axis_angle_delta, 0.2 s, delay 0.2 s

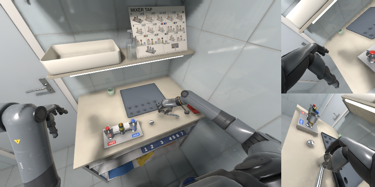R 542 -305 62, 13 20 -97, 47 85 23, 28, tips 16 23 123, 25 67 124, 6 68 124, -13 40 61. L 468 267 272, 0 0 -100, -100 0 0, 96, tips 17 13 122, 29 -106 123, 6 -107 125, -18 -107 121. Base. Camera 131 -22 681, 71 -19 -68, -26 -96 0

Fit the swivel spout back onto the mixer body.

right position: -0.2 0.9 3.1; rotation: -0.35 0.75 -0.57 0.4; gripper: 1.4; thumb: 0.6 4.3 -1.9; index: -0.2 -2.2 -0.8; middle: 0.0 -2.0 -0.9; ring: 0.0 0.0 -0.3
left position: 0.0 0.0 0.0
base: 0.0 0.0 0.0
